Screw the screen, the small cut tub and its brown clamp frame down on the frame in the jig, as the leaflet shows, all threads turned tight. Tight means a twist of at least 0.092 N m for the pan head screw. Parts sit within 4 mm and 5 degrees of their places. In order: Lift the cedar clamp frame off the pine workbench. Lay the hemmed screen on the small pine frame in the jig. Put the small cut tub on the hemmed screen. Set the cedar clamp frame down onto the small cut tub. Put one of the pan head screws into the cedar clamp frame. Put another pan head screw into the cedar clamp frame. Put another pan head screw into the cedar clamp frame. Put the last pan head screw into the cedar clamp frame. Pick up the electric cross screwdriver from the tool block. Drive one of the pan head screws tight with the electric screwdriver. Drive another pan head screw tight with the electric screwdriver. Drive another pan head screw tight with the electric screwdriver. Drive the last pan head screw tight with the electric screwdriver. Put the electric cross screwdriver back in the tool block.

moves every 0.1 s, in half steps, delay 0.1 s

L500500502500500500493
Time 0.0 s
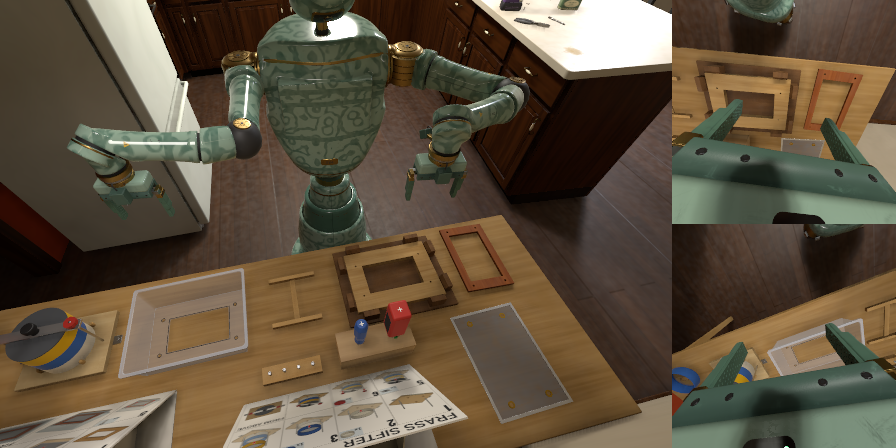C552 R375652382500600500600500507110e442613406 L559654394500600499600500507110e612612443

L500500496496510498500
R500498502 L503502490491526493485
R500498502 L503506482483542487500
L504508478477552484489
L502506474477558482500
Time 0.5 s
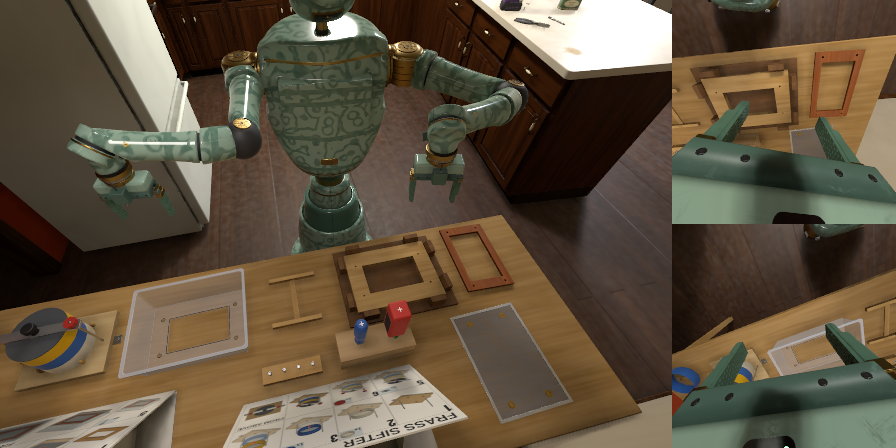C552 R375652382500600500600500507110e442613406 L560655391506599487597491479082e612615443

L502506474477558482490
L502506474475560482500
L502506474475560482490
L502506476475558482500
L500506476475558482489
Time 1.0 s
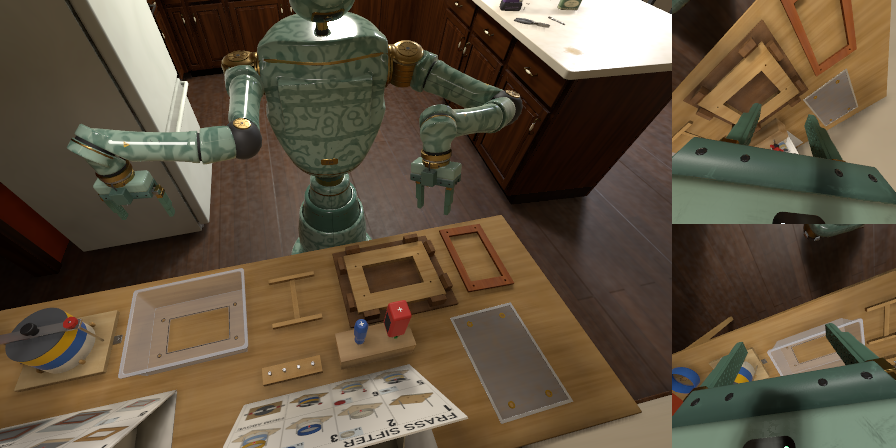C552 R375652382500600500600500507110e442613406 L560657384508592461569467436062e613624446

L500506476477560482500e512540531
L498506476477560482490
L498506476475560484500
L496506478475560482490
L496506480475560482500
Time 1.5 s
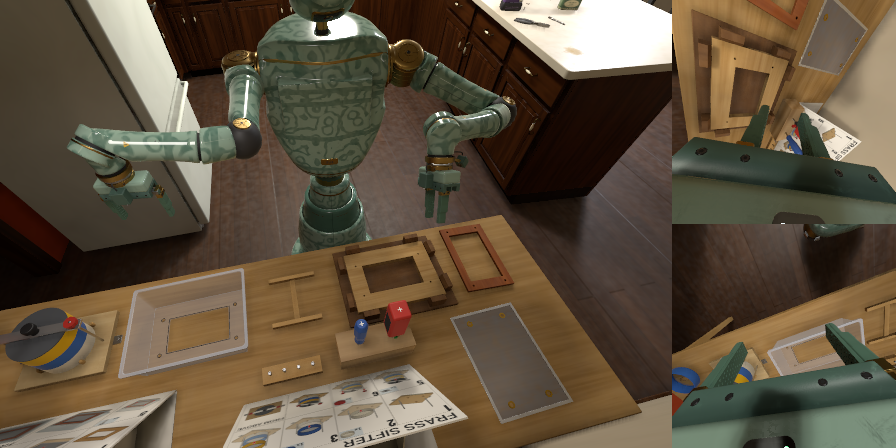C552 R375652382500600500600500507110e442613406 L560659377495580441520443421031e616632455

L496506480477560482493
L495504482479554484500
L495504484481546486500
L497502490487530491500
L498500498494514498500
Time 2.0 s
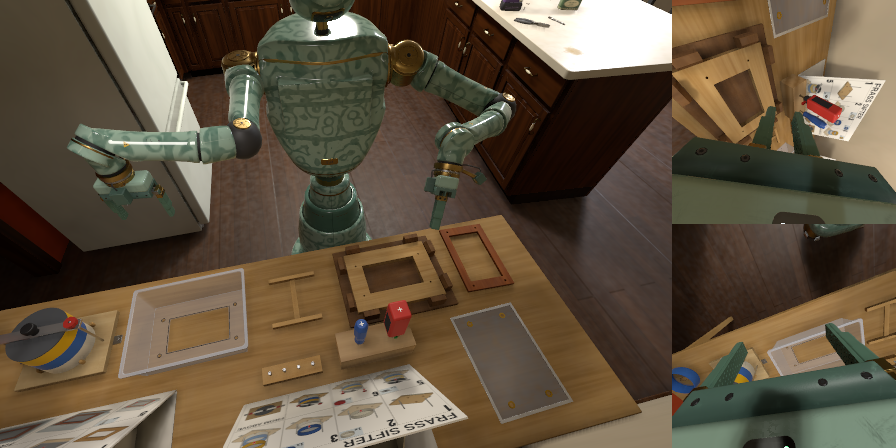C552 R375652382500600500600500507110e442613406 L559660372477571433478430432024e619633462

L500498500498504500500
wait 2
L500500502
R496498506502498502500
R487496511504496506500
R478494518507492511500e494516500
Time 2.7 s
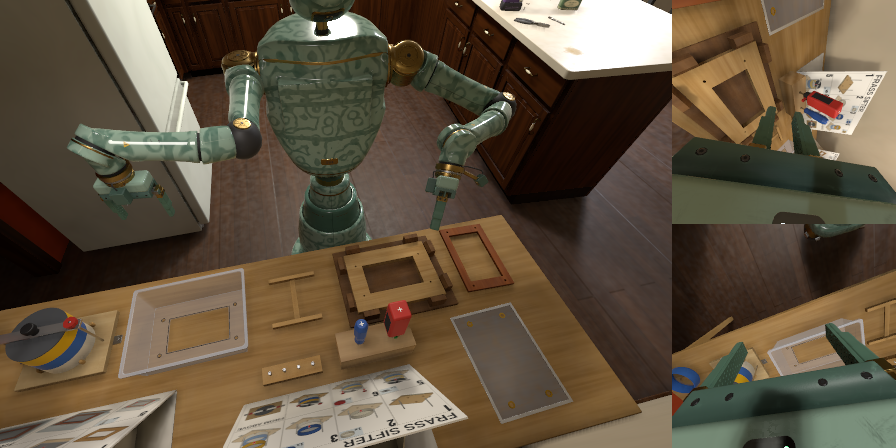C552 R375652382499600501600501508110e442613406 L559660372476570433477429433024e620633462

R470492526511488515500e492524499
R465490531515486517500e492526499
R461484535518484520500e490528501
R454476542524480524500e488536503
R452468546530476527500e486542505
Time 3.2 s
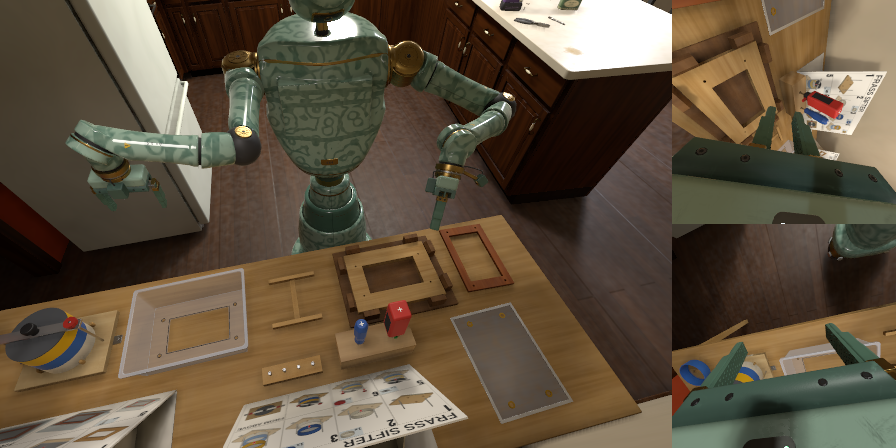C552 R366649390482598513597515521110e439621406 L559660372476570433477429433024e620633462

R454462548534474527500e486546505
R458454551540472529500e485548507
R462444549548470530500e485556511
R470432546556468531500e483562517
R481424541562468529500e480566520
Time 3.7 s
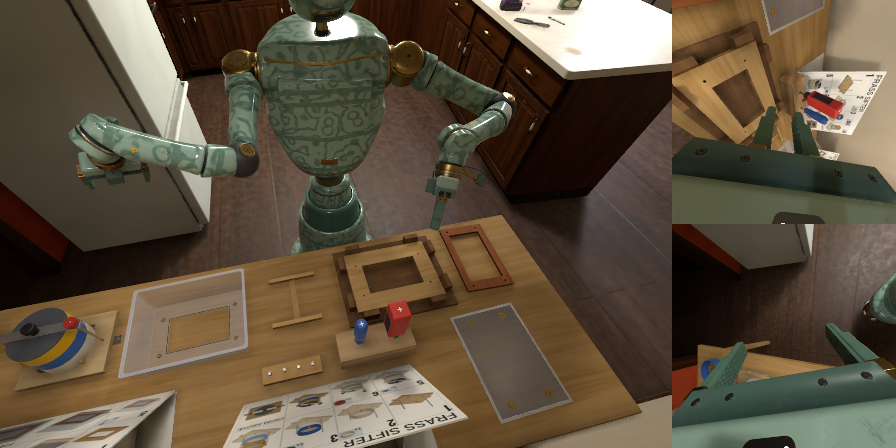C552 R354636403451579538581524553110e435635409 L559660372476571433477429433024e620633462

R495420534568470530500e480568524
R512416523574472528500e479570530
R531412511582476527500e479572536
R552416500588480527500e476574542
R573426488592484528500e476578550
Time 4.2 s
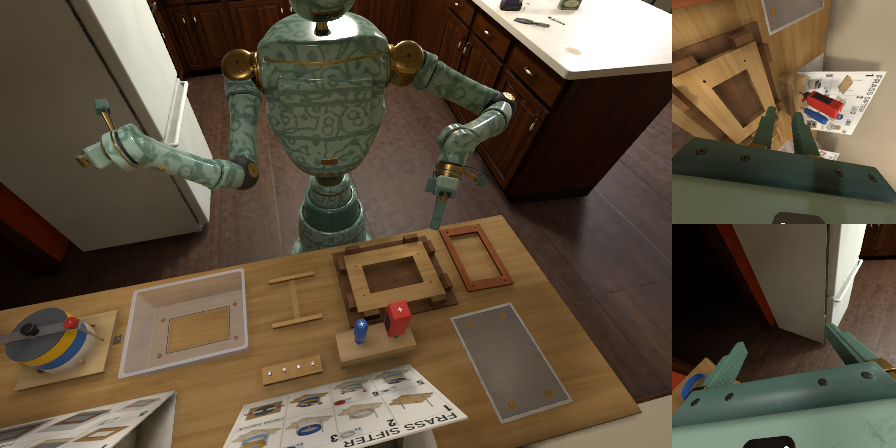C552 R357614409424528558559495580110e430653417 L559660372476570433477429433024e620633462

R596438478594490528500e475576556
R619456470598496530500e475574564
R641472465602506534500e470570572
R668472453614526551500e454562575
R694470432622554578500e430546571
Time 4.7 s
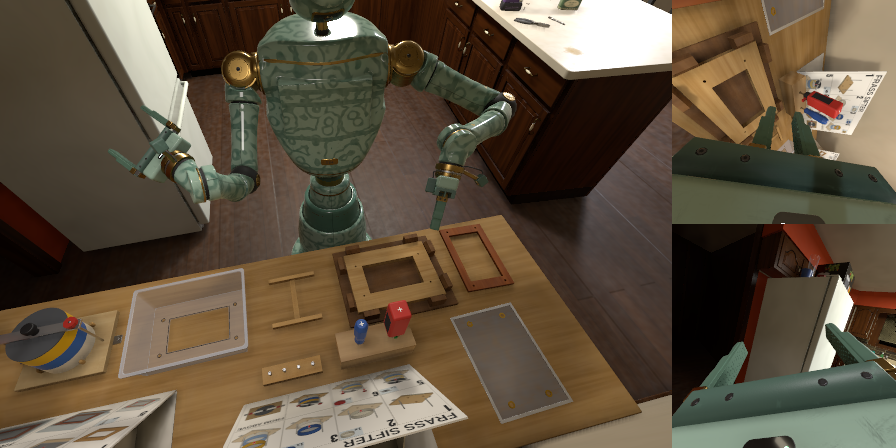C552 R389601401425453546566447553110e422672435 L559660372476570433477429433024e620633462

R706486408610574603500e413522553
R725514404578584625500e407496531
R734530437531574631500e420472499
R716528489486548621500e440454473
R687526523461526607500e455444456
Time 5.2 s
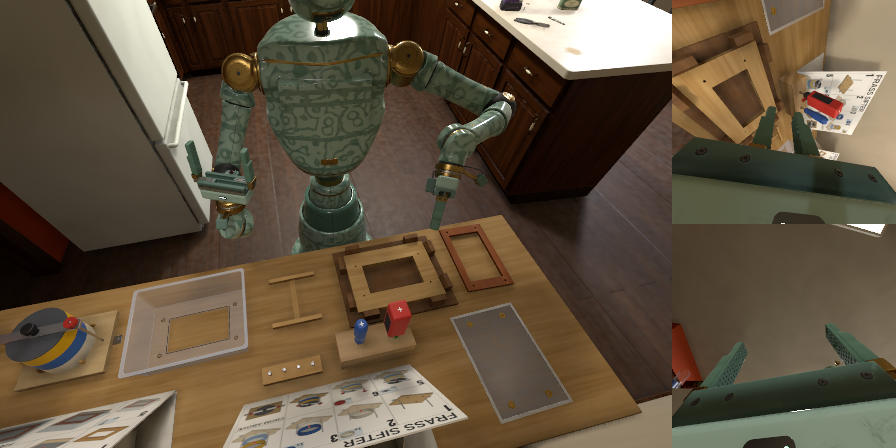C552 R447602382530406513592525470110e403670439 L558660372476570433477429433024e620633462

R662538533454516599500e466440449
R640558531458504593500e478440450
R628578534472488592500e494442449
R623594544494472598500e513444445
R612600553516466600500e530450446
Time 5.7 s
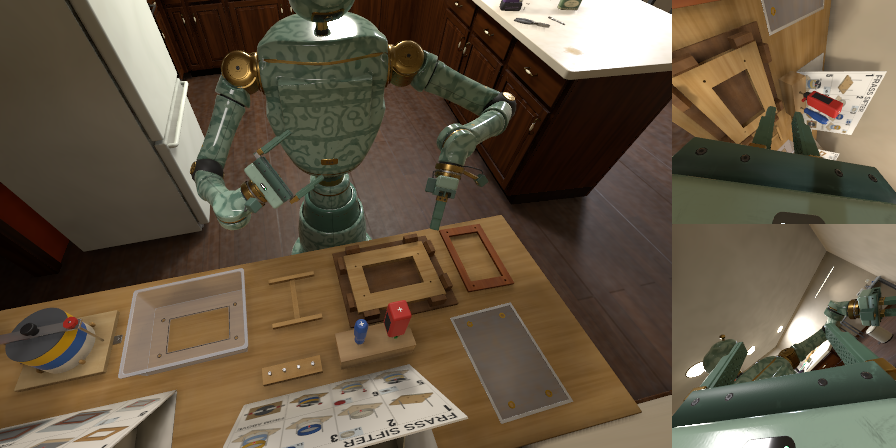C552 R488618391588470537546574451110e401656425 L558660372476570433477429433024e620633462

R592598556528472599500e538454451
R570596552528482597500e542454457
R553596544526492596500e541454459
R538592531520502594500e541452463
R522590520513512591500e541454467
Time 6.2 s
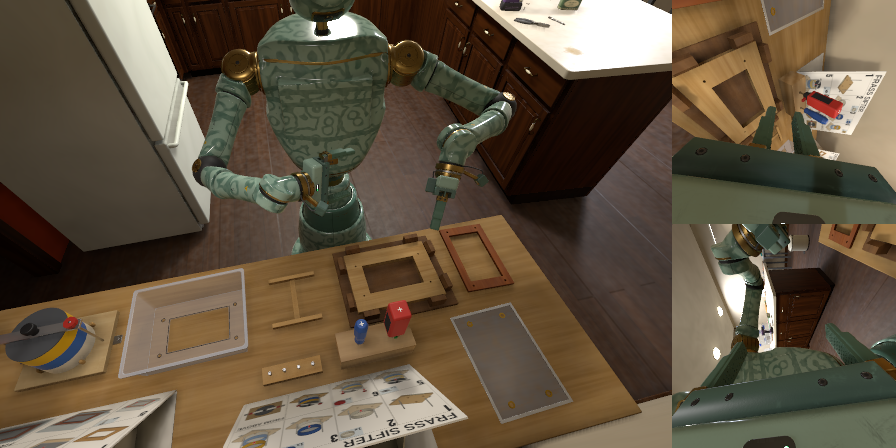C552 R508645405576535554474594477110e412645414 L559660372476571433477429433024e620633462

R509580509505520587500e538454471
R500574500499526582500e536456475
R491564487494530574500e534458479
R486556481489534565500e532460482
R484546477483536559500e527462486
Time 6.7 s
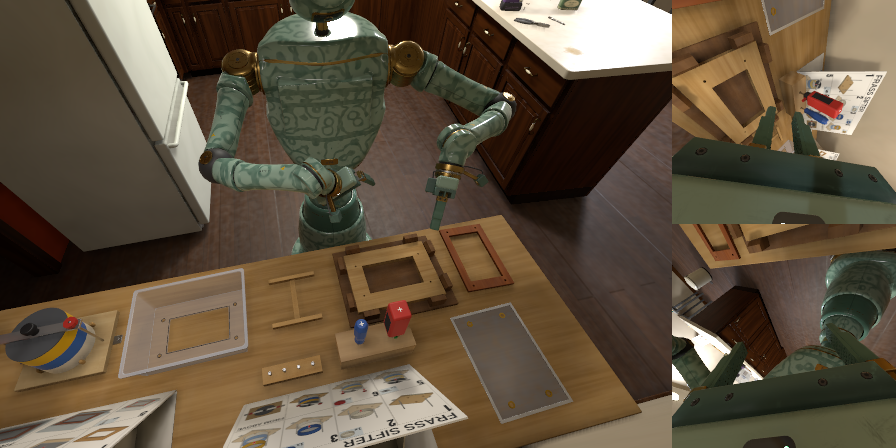C552 R509665404543580542414550494110e421633408 L559660372476571433477429433024e620633462

R480538472482538551500
R478530470480536545500
R480522470479534538500
R482514470479530530500
R482510472480528524500
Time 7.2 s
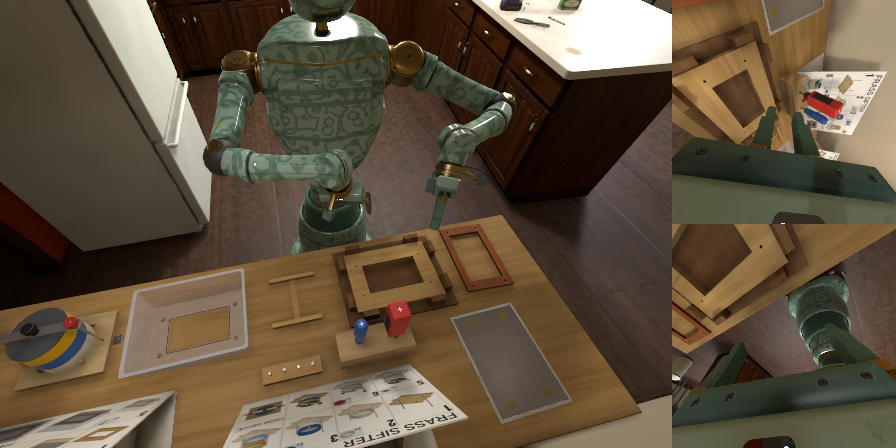C552 R504674397514598517403511521110e427625406 L559660372476571433477429433024e620633462

R484508475482524521500
R488504479485518515500
R491500485487514511500
R493500491491510507500
R496500496496506504500
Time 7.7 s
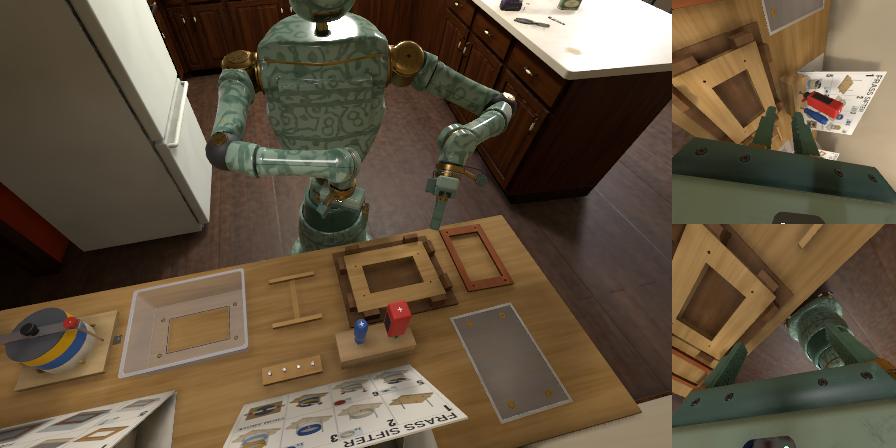C552 R501676391501600501407501538110e430621405 L559660372476570433477429433024e620633462

R498500498
hold
hold
hold
B502501502
B504503506
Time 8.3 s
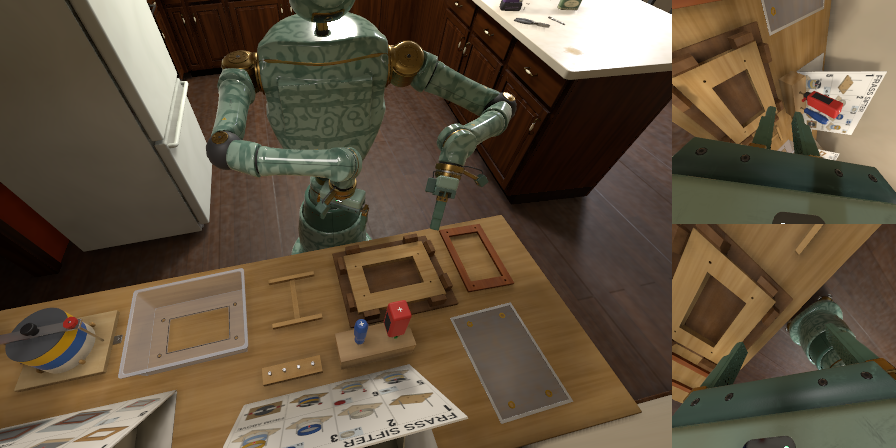C552 R501676390500600500408500539110e430621405 L559660372477570433477429433024e620633462

B507505511
B510506514
B513508518
B515509522
L500500500 B517511525
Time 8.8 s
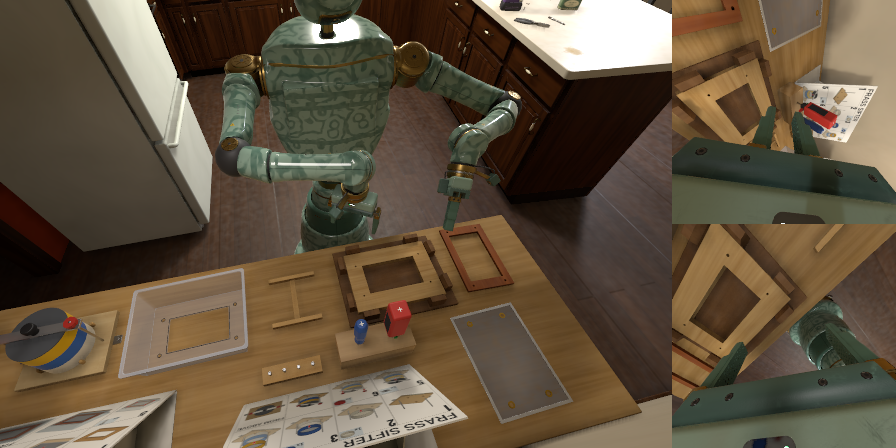C552 R511676385500600500406500534110e440621396 L570660371481570432481429432024e626633464

B519513528
B521514531
B523515533
B524516535
B525517537
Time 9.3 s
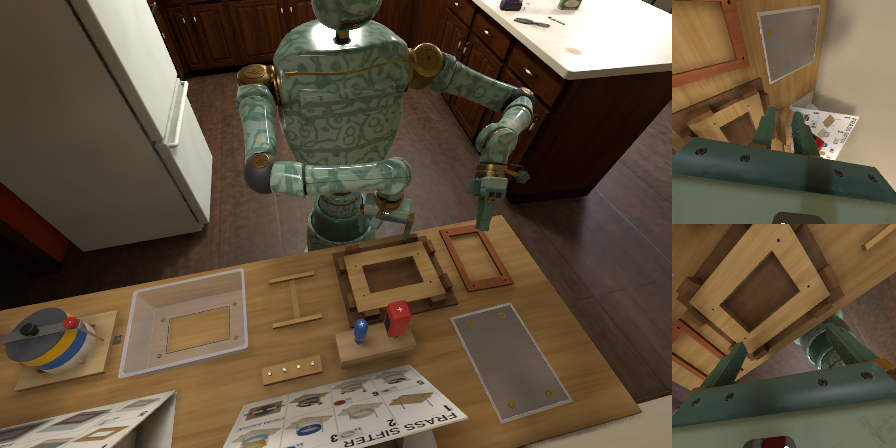C552 R534676378500600500403500522110e462621380 L594660370489571430489429430024e638633470

B526517539
B526517539
B527518539
B527518539
B526518539
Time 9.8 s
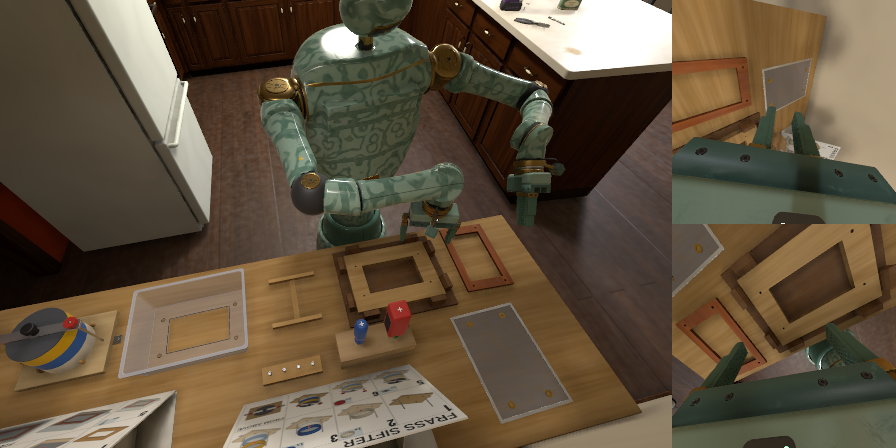C552 R562676373500600500400500508110e491621364 L623660374499570429500429430024e652633479

B526517538
B525516536
B524515534
B522515533
B521514531
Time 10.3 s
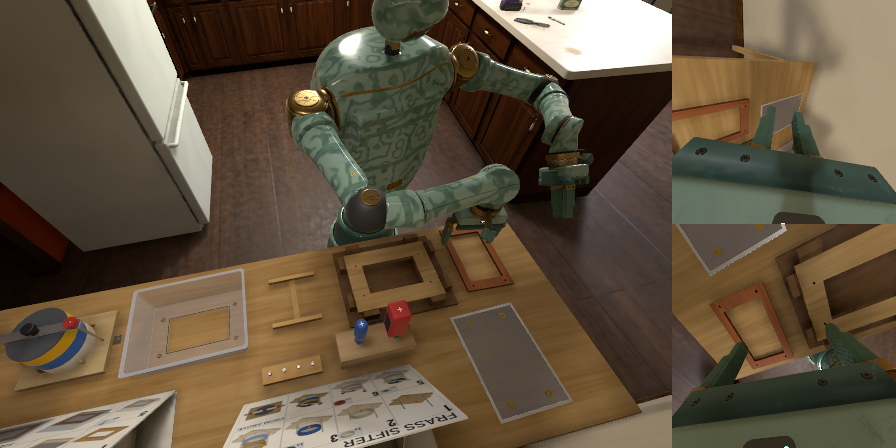C552 R589676371500600500400500494110e519621354 L649660381509571430509429430024e663633489

B519513528
B517511524
B514509521
B512507517
B509506513
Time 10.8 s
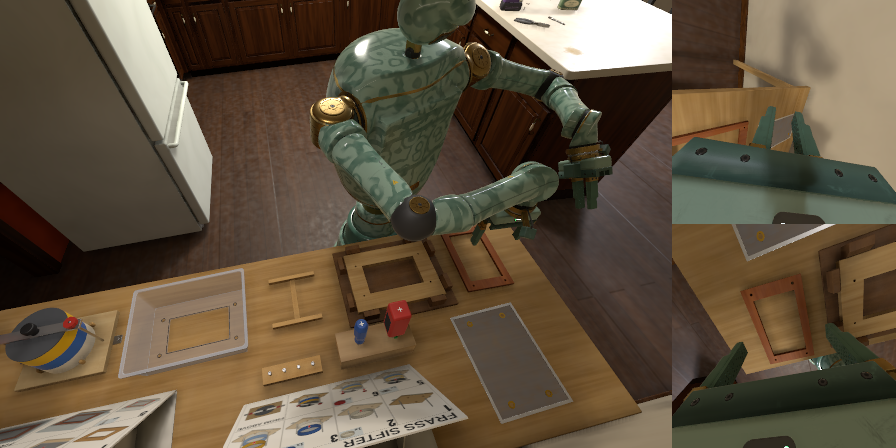C552 R606676373500600500401500485110e538621349 L665660387515570431515429431024e670633496

B507504510
B504503506
hold
hold
hold
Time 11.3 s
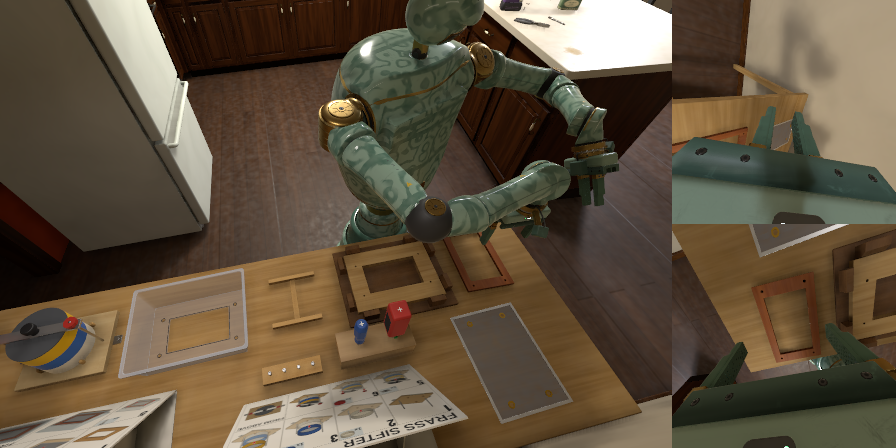C552 R610676373500600500401500484110e543621348 L669660389516570431517429431024e672633498

hold
hold
R507516509
R516536519
R529560532
R539574539500500500492
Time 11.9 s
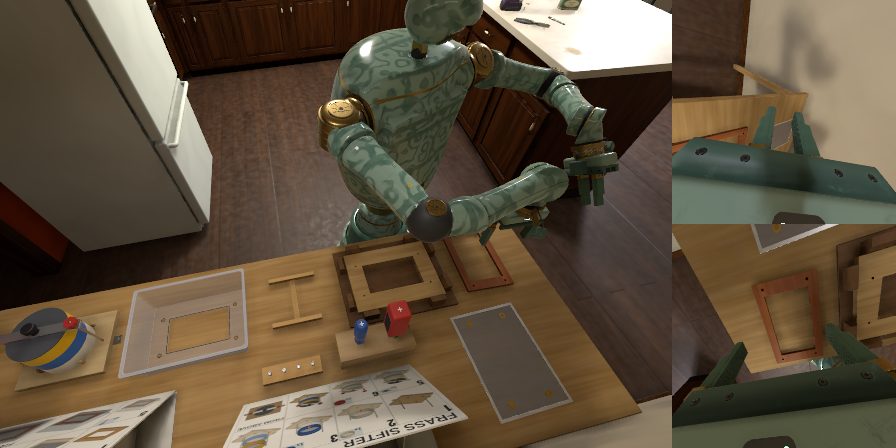C552 R613681376500600500401500484110e546625351 L669660389516571431517429431024e671633498

R541586541
R535586539498500498460
R522572526498500498460
R509554511500500498468
R504528504
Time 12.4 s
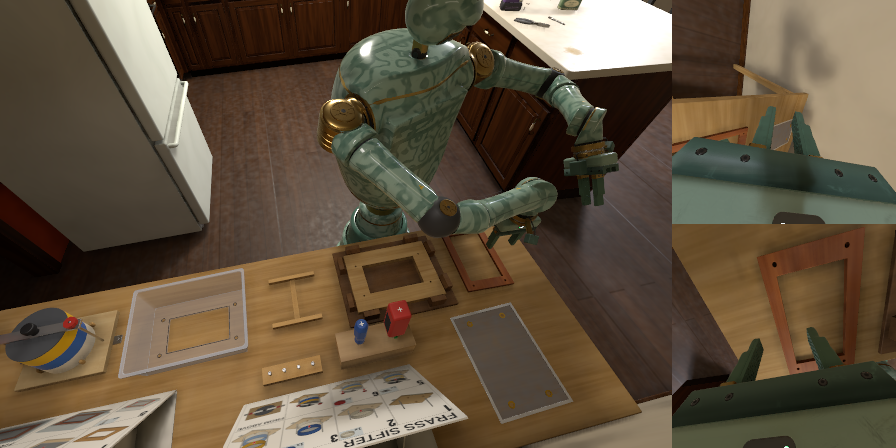C552 R621702384500600500401500484047e554637362 L669660389516571431517429431024e672633498

R500508502
hold
hold
hold
R500514498500502500497
R500528498500502500494
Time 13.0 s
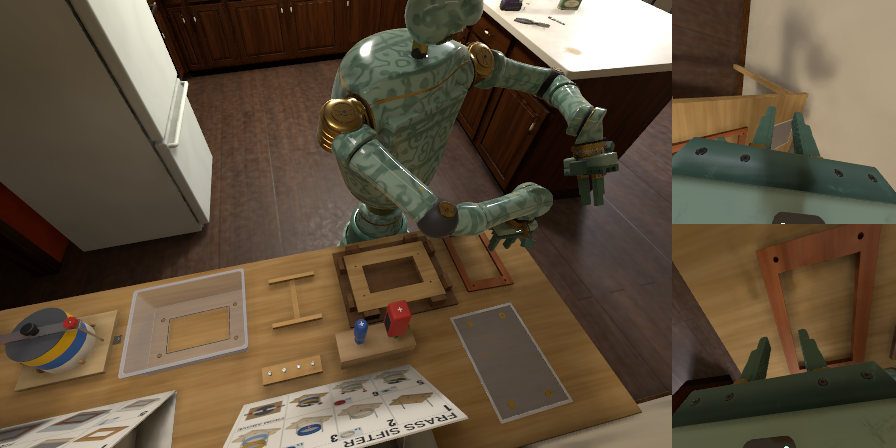C552 R621705385500600500401500484039e554638363 L669660389516570431517429431024e672633498

R500534500
R500534502498500500497
R500532502
R500526500
R498514498
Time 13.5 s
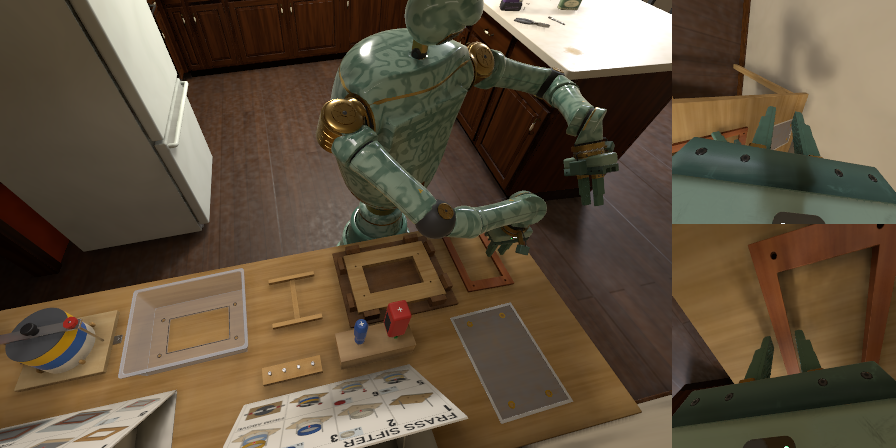C552 R621714384500600499401500485031e554643366 L669660389516571431517429431024e672633498

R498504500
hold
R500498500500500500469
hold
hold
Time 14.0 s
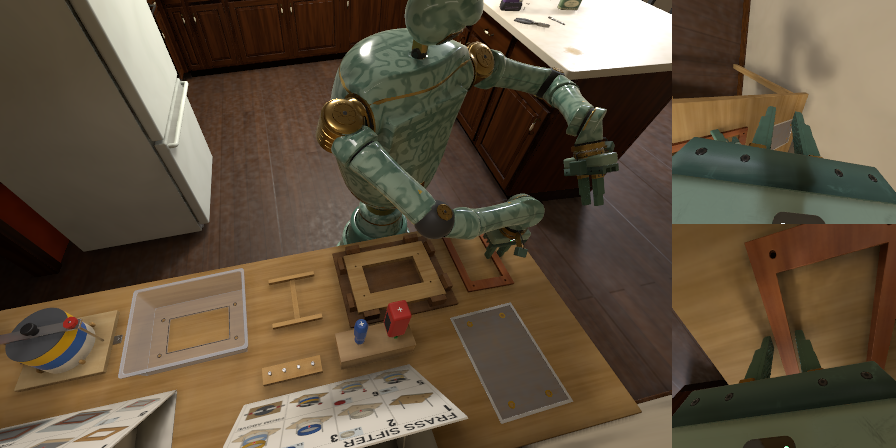C552 R621715384500600499401500485020e554643366 L669660389516570431517429431024e672633498

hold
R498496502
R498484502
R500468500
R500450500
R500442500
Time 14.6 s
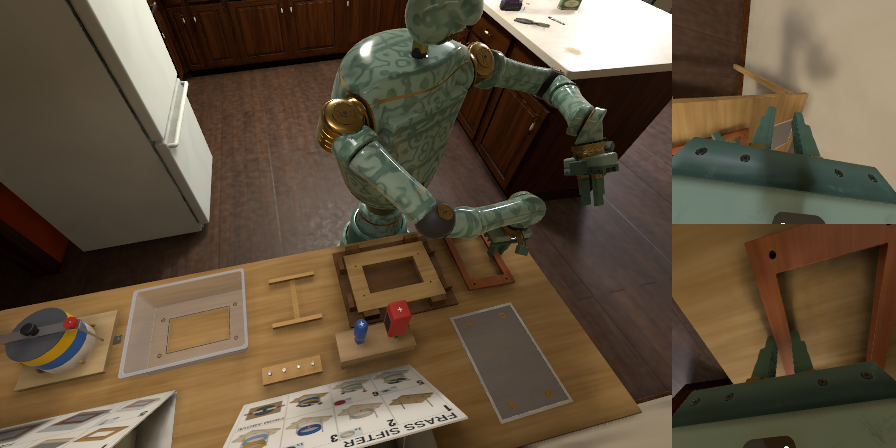C552 R621711384500600499401500485020e554640364 L669660389516570431517429431024e672633498

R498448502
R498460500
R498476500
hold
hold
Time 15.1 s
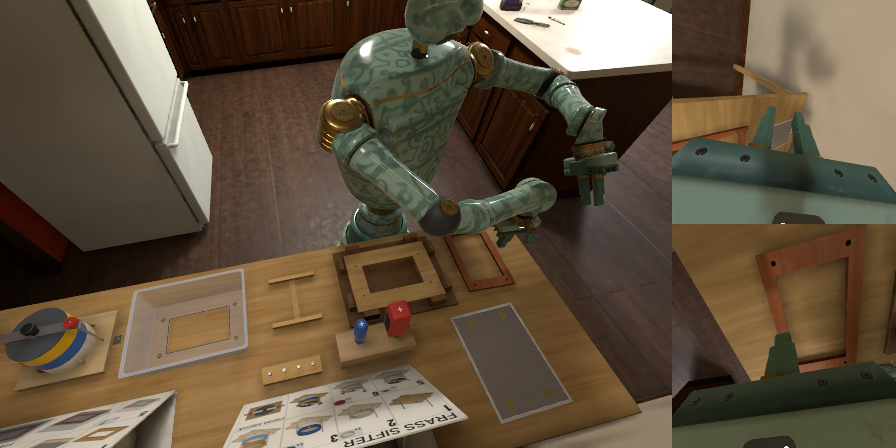C552 R621700384500600499401500485000e554635361 L669660389516570431517429431024e672633498

R500502500500500500527
R502520502
R506540504500500500516
R506550504
R504548502
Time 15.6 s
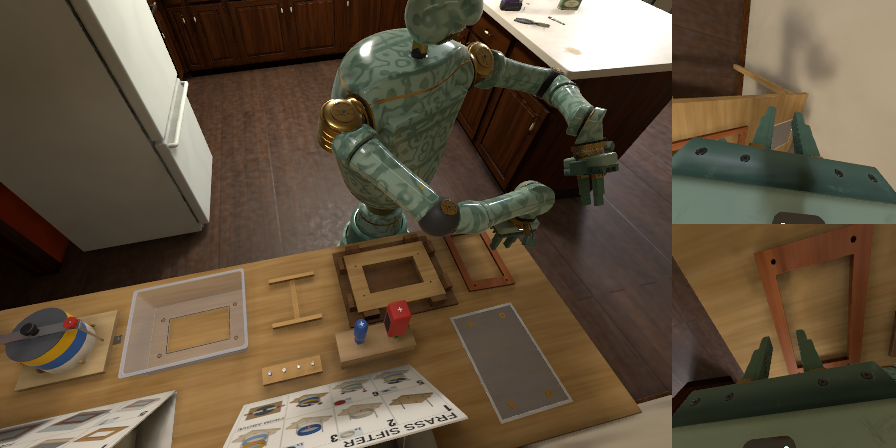C552 R622706385500600500401500485034e555639364 L669660389516571431517429431024e672633498

R502542502
R500536500
R500522502
R500506502500498498497
hold
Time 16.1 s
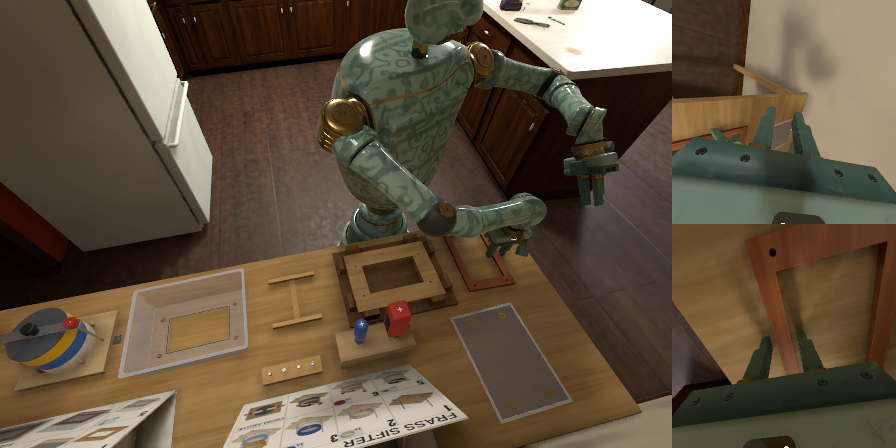C552 R623715385500600499401500484034e555643367 L669660389516570431517429431024e672633498

R498500500500500500500
hold
R500498500500500500469
R500498500
hold
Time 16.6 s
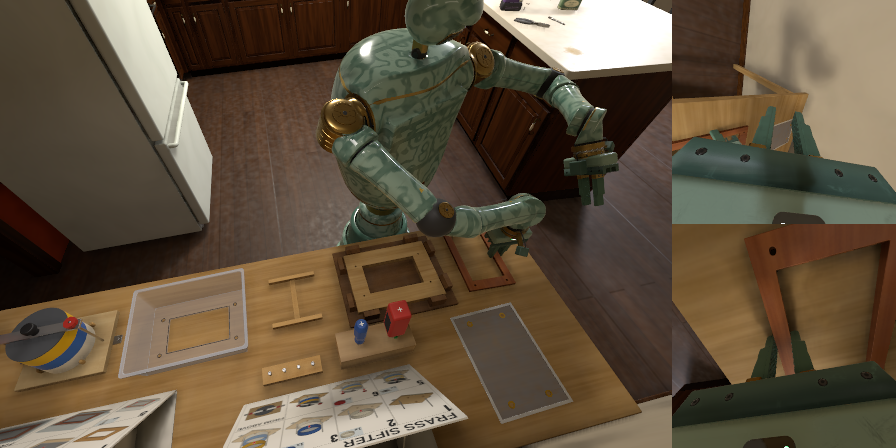C552 R623715385500600499401500484020e555643367 L669660389516570431517429431024e672633498

hold
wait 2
R498490500
R498474500
R498458502
R500446500
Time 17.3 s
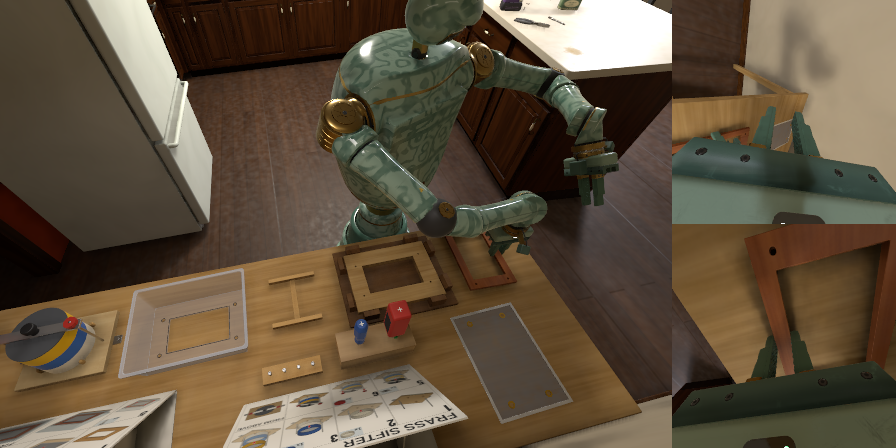C552 R622710385501600499401501484020e554640365 L669660389516570431517429431024e672633498

R500446500
R500452500
R498466500
hold
hold
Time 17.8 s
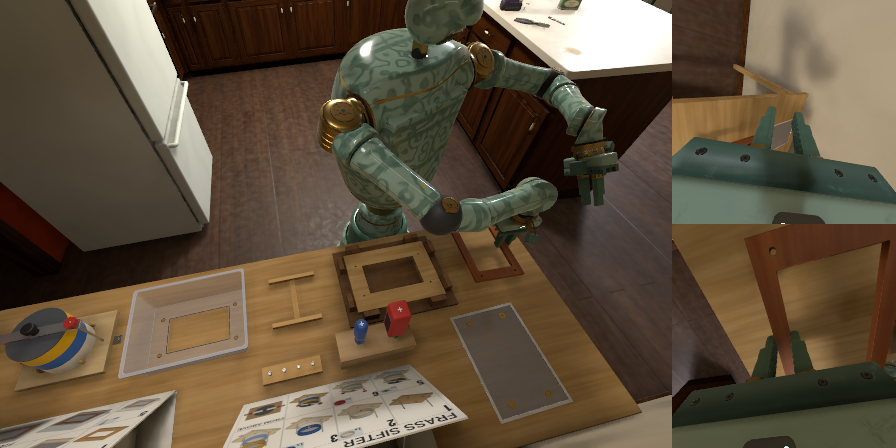C552 R622700385501600500401501484020e555634362 L669660389516570431517429431024e672633498

hold
R500472502
R498442500 L496500498
R488412495500502502500 L481508484
R475392490 L465518465
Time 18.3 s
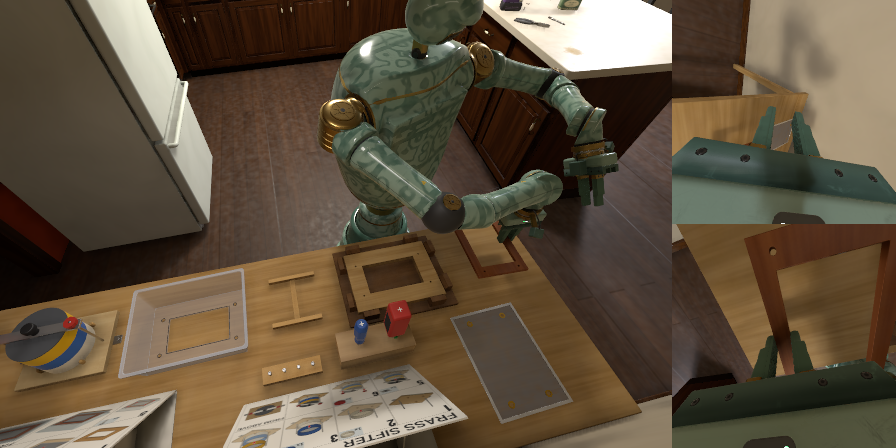C552 R622689385501600499401500485020e554628359 L667661388516570431517429432024e671634496

R455390482500504500500 L445528441
R434398477500506500500 L428536426
R414416469500508502500e430458444 L418542419
R399434464500510502500 L414542419
R389452461502510502500 L416542419
